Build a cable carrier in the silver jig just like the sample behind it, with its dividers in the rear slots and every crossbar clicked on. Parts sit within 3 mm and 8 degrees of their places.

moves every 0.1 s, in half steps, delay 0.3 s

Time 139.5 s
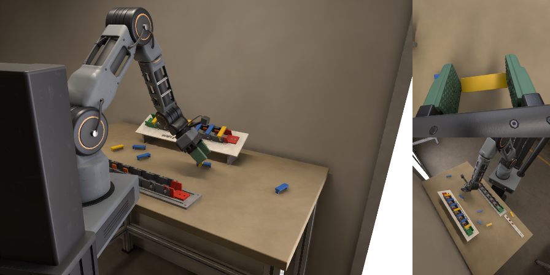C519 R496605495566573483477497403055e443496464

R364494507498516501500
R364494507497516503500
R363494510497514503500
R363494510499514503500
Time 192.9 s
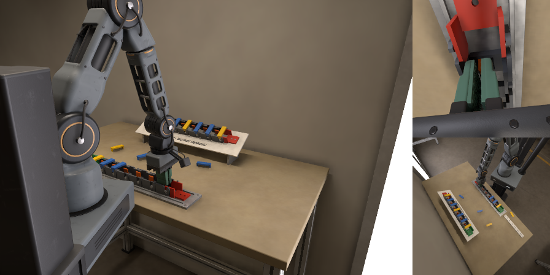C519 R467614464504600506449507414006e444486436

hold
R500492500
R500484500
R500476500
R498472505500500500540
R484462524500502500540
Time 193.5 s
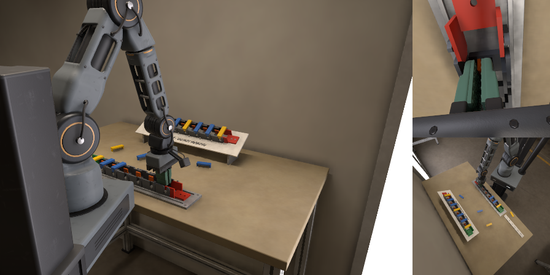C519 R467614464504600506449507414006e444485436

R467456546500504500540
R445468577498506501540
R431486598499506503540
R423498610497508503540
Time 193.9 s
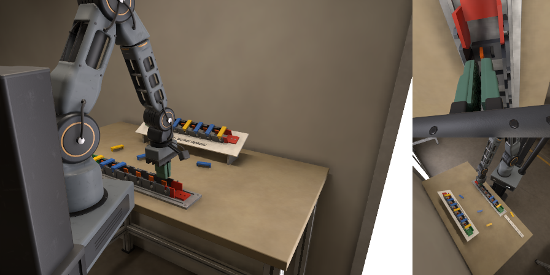C519 R466607466505600506449507415006e439482432

R419500612499510503540
R419500612499510503535
R420500614499510503500
R420500614497510503500
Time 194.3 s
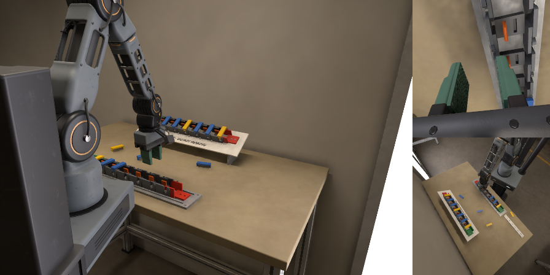C519 R453603485504600504444506417041e432483438

R418502615500512504500
R419502612500512504500
R421502611499510503500
R422500613499510503500
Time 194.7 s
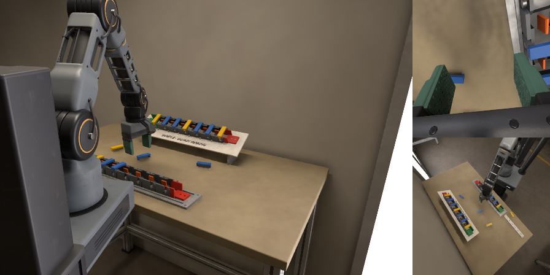C519 R436603508504600502439504421076e426490451

R420504614500510504500
R425514605500508504500
R433526593499506503500
R452544568501506502500
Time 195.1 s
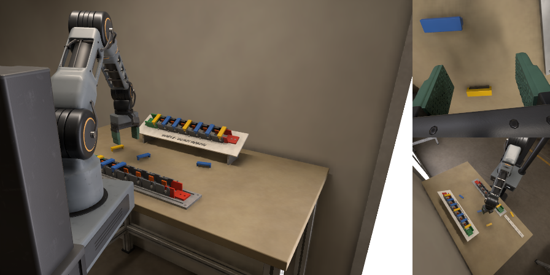C519 R422603529502600501433502426076e419501464

R472556542
R491550519
R499536507
R501518502
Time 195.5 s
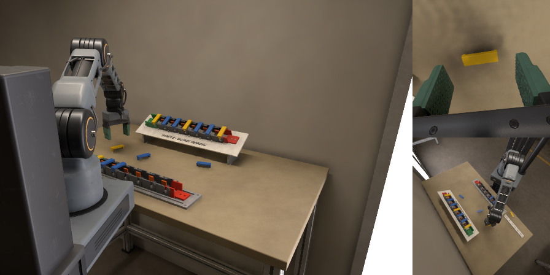C519 R406608551501600499429500430076e412518476

hold
hold
R502500499
hold
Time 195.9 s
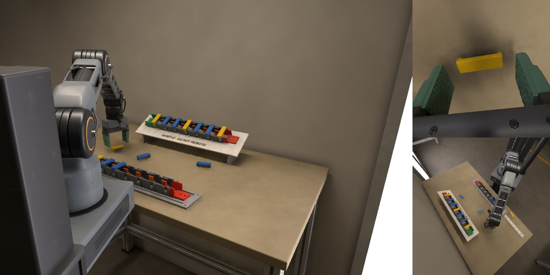C519 R404615553500600500428500430076e412525479

hold
R502510499
R503520501498500501500
R503522501
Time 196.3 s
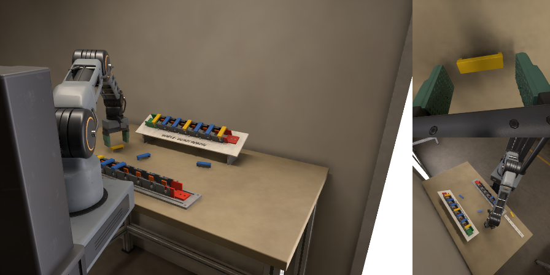C519 R404616553500600500428500430076e412525479

R501518502500500500460
R500510500500500500460
R500504500500500500460
hold
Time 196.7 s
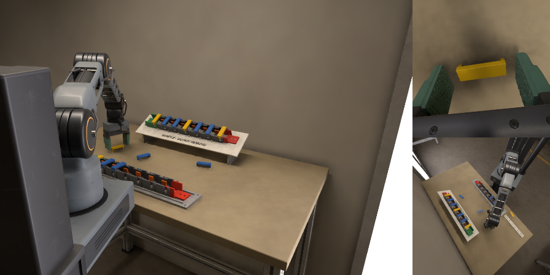C519 R405619553500600499428499430076e412527480

hold
R500500500500500500460
R500500500500500500460
R500500500500500500490
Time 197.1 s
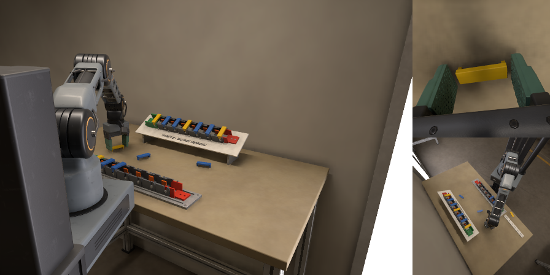C519 R405620553500600500428500430062e412528480

R499494498500500500490
R502470495500500500490
R505442487500498500500
R522428454499494503500
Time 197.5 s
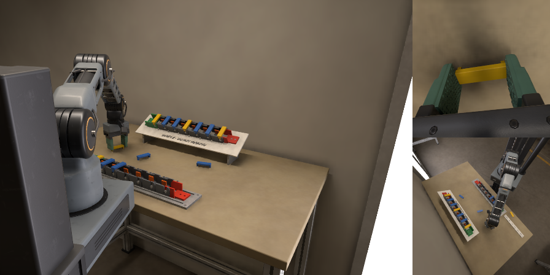C519 R405620553500600500428500430055e412528480

R539432417499490503500
R551454388496488502500
R556478375496486502500
R557494368494484502500
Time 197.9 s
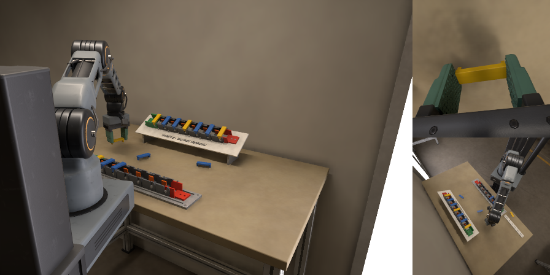C519 R406610549499600500430499429055e413518476

R559494367494484502500
R559494367496484502500
R558494369496484502500
R557496372496486500500
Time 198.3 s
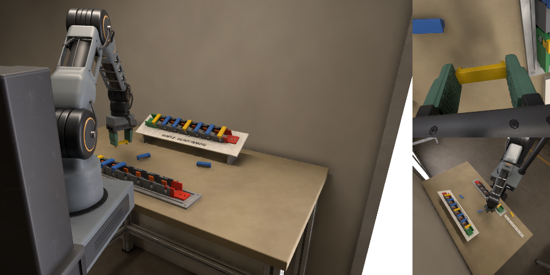C519 R419604521497600498438497422055e419498461

R553498383496488500500
R544506399496492502500
R535514423496494502500
R519524457
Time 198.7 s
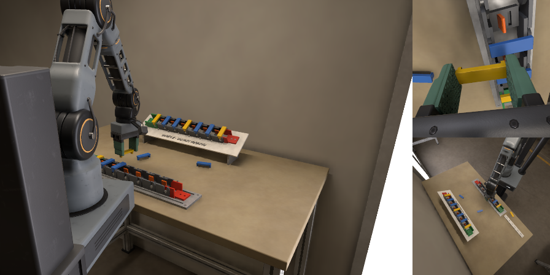C519 R431602494497600496446495416055e424487446

R507528486
R502518499
hold
hold
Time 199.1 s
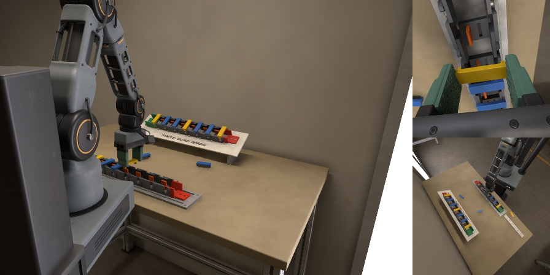C519 R436606480496600494450493414055e428483439

R500500500
hold
hold
R500502500
R502506504501500497500
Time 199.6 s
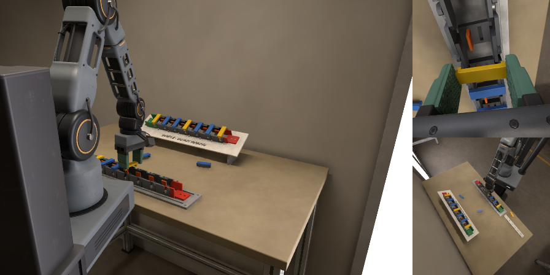C519 R436607481496600494450493414055e428484441

R502508504
R501506502
R501506502
R501506502
R500506500
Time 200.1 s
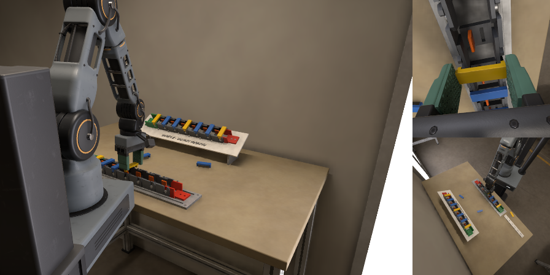C519 R437608481497600494450493414055e428485442

R498506496
R498506494
R498506496502500499500
R499508498505500496500
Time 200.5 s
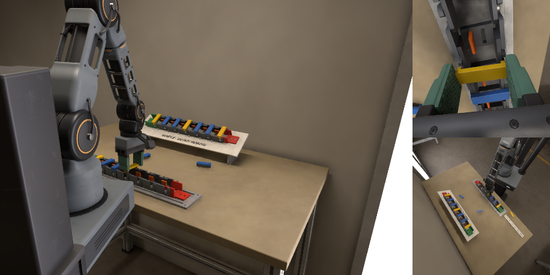C519 R437610481497600494450494414055e428486444

R500512500510500494500
R500512500510500494500
R500510500
R500514500
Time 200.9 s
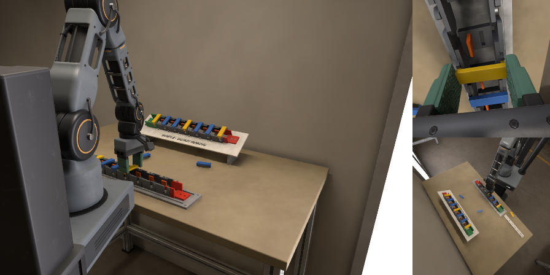C519 R437611481499600497449496414055e428486444

R500518500
R501518502
hold
R501516502
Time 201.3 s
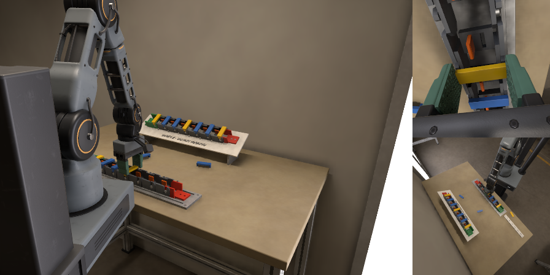C519 R436612480501600500449500414055e428486444

R500510500
R500508500
R497504499
hold
hold
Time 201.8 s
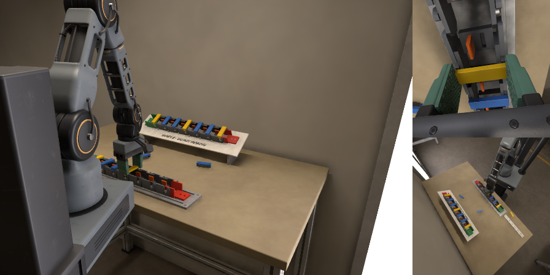C519 R436612480501600500449501414055e428486444

R498504501
hold
hold
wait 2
R500500500
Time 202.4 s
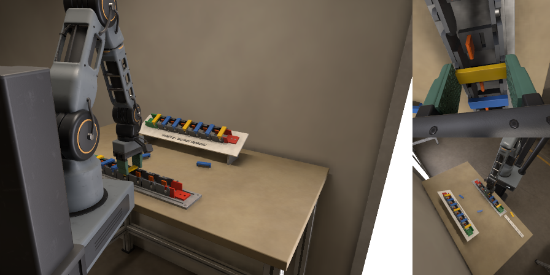C519 R436612481501600500449501414055e428486444

hold
hold
hold
R500500500500500500510
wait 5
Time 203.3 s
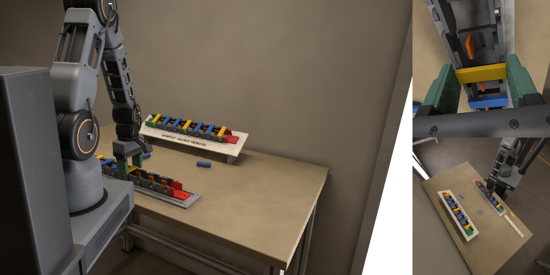C519 R436612480501600500449501414056e428485444

R500496500
R500488500
R499476509500502500510
R501462532500506500500
R502460566500510500500
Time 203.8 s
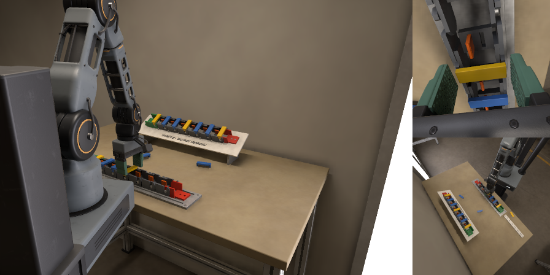C519 R436611480501600500449501414065e427485443

R502472603500516500500
R503488627498520501500
R504498635499524503500
R504504633501526502500
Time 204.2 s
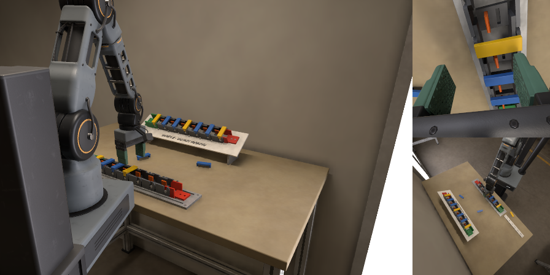C519 R436604490501600500445501417075e426484441

R502516623503522501500
R503532605502518499500
R501548571502514499500
R502554540500510500500
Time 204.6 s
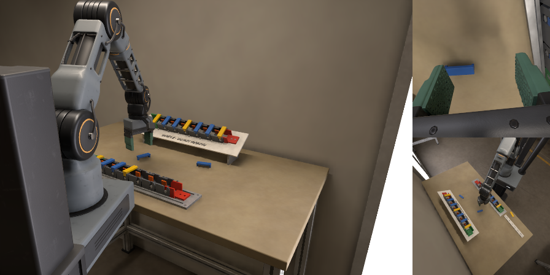C519 R437604518500600499431499428075e427493455

R500544515
R502530504
R500514500503500501500
hold
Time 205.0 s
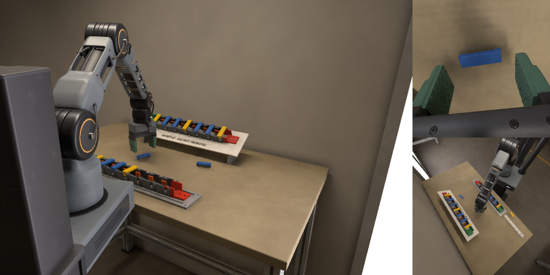C519 R438613531500600499425499434075e428506468

hold
R501514497
R501526497502498499460
R501524497500498500460
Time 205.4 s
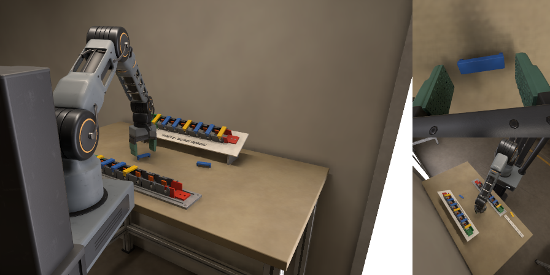C519 R437616531500600500425500434075e428508470

R500508500500500500460
R500500500500500500460
R500500500500500500460
R500500500500500500460
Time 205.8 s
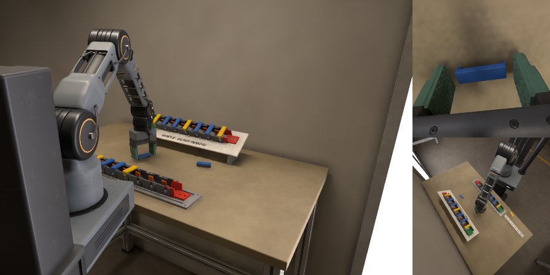C519 R438620531500600500425500433067e429510471

R500496500500500500490
R501472497500498500490
R502444490500496500490
R508422462499492503500
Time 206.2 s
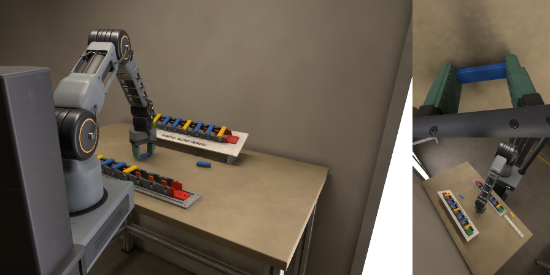C519 R438620531500600500425500433055e429510471

R515420427497486503500
R521444396496482502500
R526474374494480502500
R526494366494478502500
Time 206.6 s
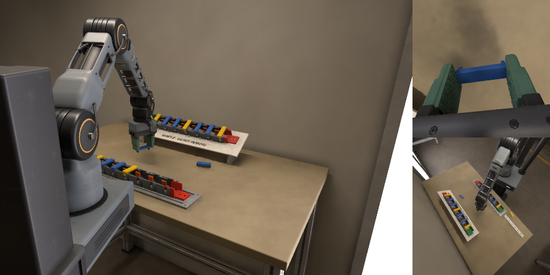C519 R439607526499600500428499430055e429503465

R526498366494478502500
R525502368494480502500
R524504377494484502500
R520512403496488502500
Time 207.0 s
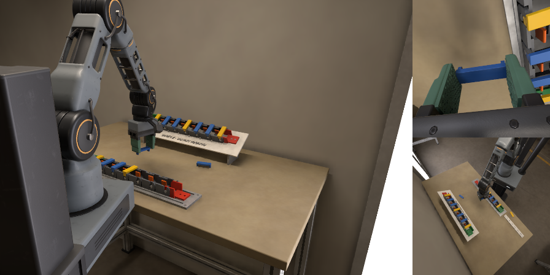C519 R443602503498600498438497422055e430489449

R515518427496492502500
R509524459
R503526486499498498500
R499518498
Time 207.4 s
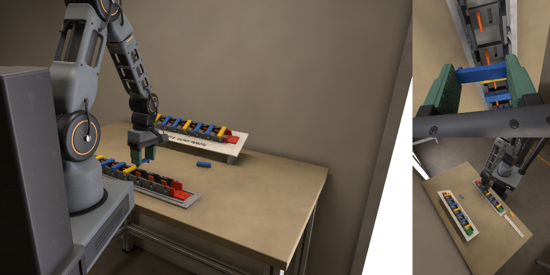C519 R448603477496600495448494415055e432483437

hold
hold
hold
R500500500
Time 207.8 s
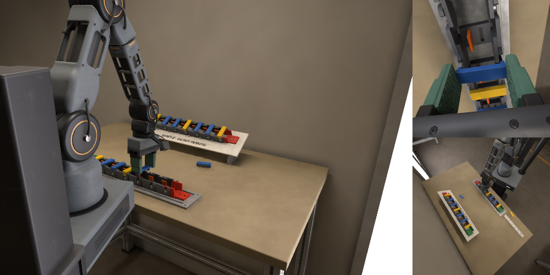C519 R449607474497600494450493414055e433484438

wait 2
R501502502
R502504504
hold
R501504502
R500506500
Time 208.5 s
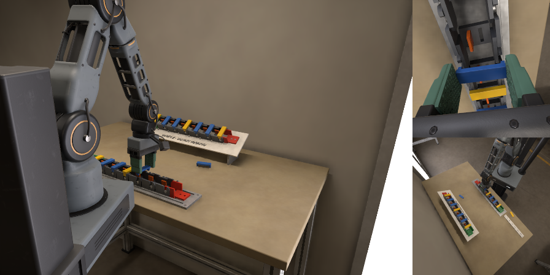C519 R449607474497600494450493414055e433484438

R500508500
R498506496
R498506494
R498506496502500499500
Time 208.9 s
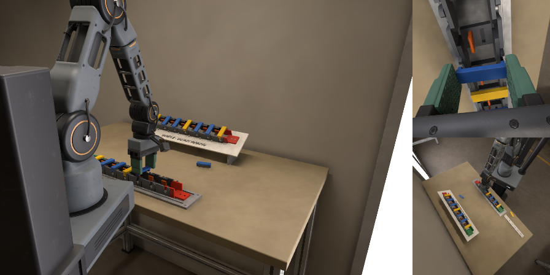C519 R449608474497600494450493414055e434484439

R499506498503500497500
R500508500507500495500
R500508500510500494500
R500510500
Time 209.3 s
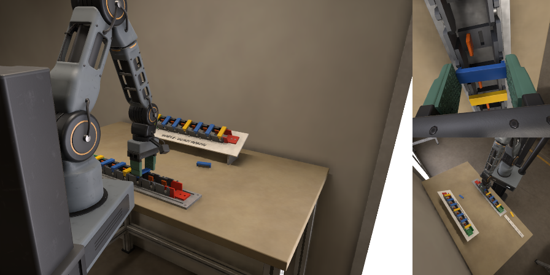C519 R448610473497600495450494414055e434485440

R500510500
R500514500500500500500
R500516500
R500516500
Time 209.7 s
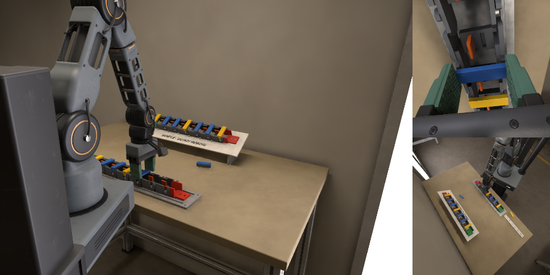C519 R448611473501600500450500414055e434484440

hold
R500512500
R500506500
R500504500
R499502498
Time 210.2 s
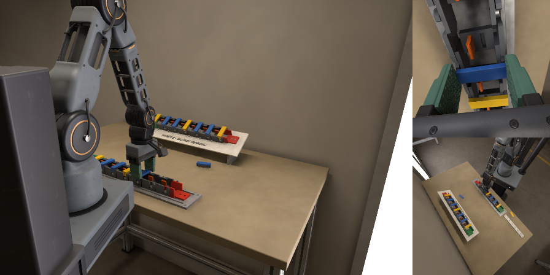C519 R448611473501600500450501414055e434485440

hold
hold
hold
R499502498500500500510
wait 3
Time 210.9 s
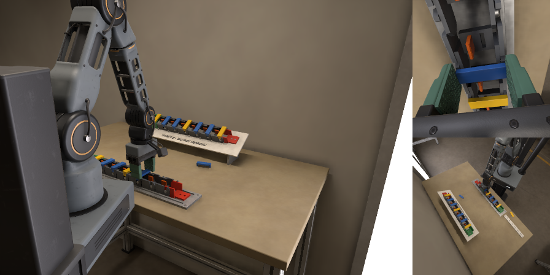C519 R448611473501600500450501414055e434485440

hold
hold
R500492500
R500482500
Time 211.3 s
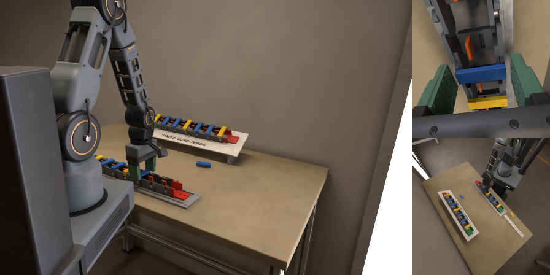C519 R448612473501600500450501414065e434485440

R514474512500508500510
R537470532500520500500
R566476555498538501500
R588486571498556501500
R599496580500570500500
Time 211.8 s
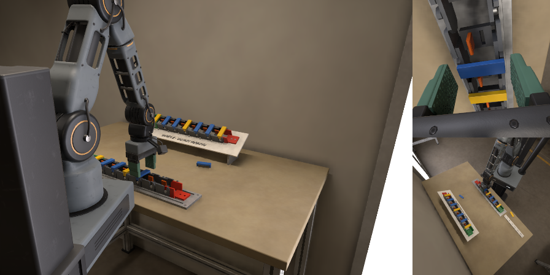C519 R449608474501600500448501415065e433483437

R599500582502576499500
R596502579502578499500
R597502581500580500500
R594506580500574500500
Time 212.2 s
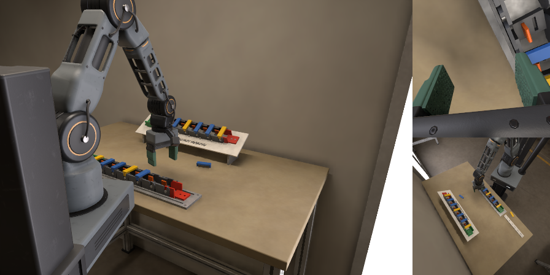C519 R466605487500600499420500439075e440488443

R593512578502568499500
R577524565502554499500
R557538548502540499500
R533544527500524500500
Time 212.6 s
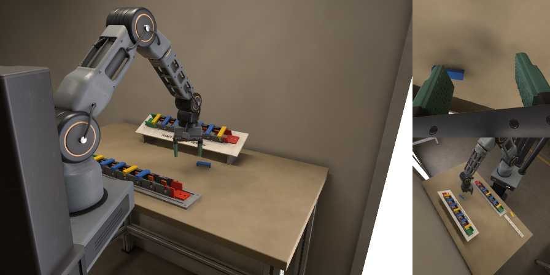C519 R486606504500600499400499491075e451499453

R512538512
R502526504501502497500
hold
hold
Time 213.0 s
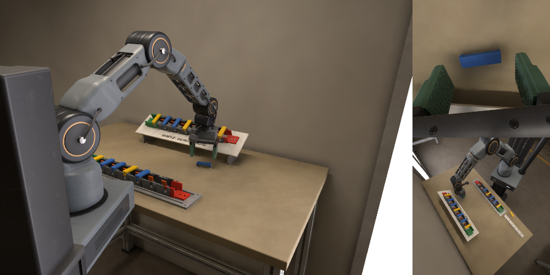C519 R499612514499600500402499522075e459512460

hold
hold
R497508499501500502500
R497518499
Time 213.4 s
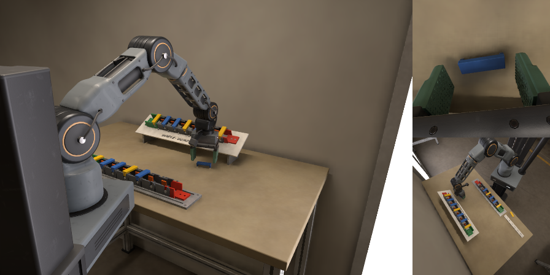C519 R499616515500600500403500523075e459514461

R499522498
R500516500502498499460
R500508500502498499460
R500504500500500500460
hold
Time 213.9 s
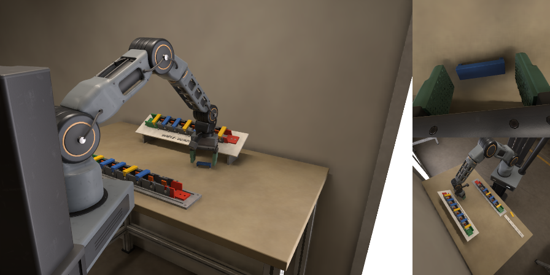C519 R499618515499600500403499523075e460515462

R500500500500500500460
R500498500500500500460
R500498500500500500490
R500500500500500500490
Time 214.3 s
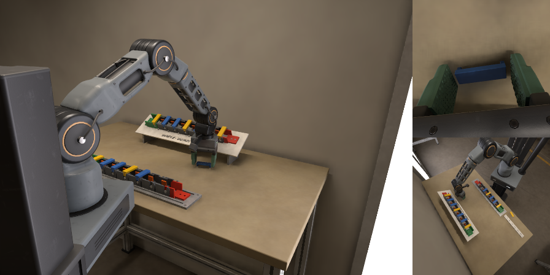C519 R499620515500600501403499523061e460516462

R499496498500498500490
R491478489500492500500
R478460472501482502500
R454454441499462503500
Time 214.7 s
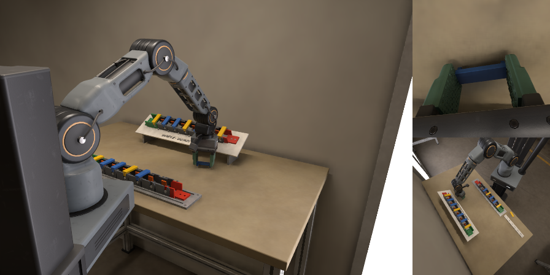C519 R499620515500600501403499523055e460515462

R435462417499440503500
R424470406498426505500
R424474406498422505500
R427478409497420503500
